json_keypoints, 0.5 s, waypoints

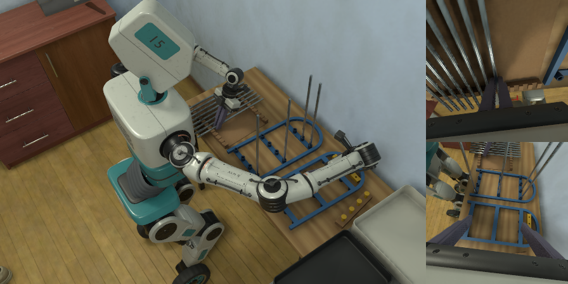R 476 -444 958, 2 54 -84, 100 -4 -1, 128. L 361 101 744, -42 -2 -91, 5 -100 0, 8. Base. Camera -246 -1008 2189, 29 56 -78, 84 -54 -8
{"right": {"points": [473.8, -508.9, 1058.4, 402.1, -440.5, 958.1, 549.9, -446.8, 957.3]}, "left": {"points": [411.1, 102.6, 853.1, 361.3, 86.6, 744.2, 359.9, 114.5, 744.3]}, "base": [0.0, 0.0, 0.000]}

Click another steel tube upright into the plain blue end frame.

{"left": {"points": [407.1, 90.0, 900.2, 366.9, 75.8, 787.6, 366.6, 95.8, 787.0]}, "base": [0.0, 0.1, 0.000]}
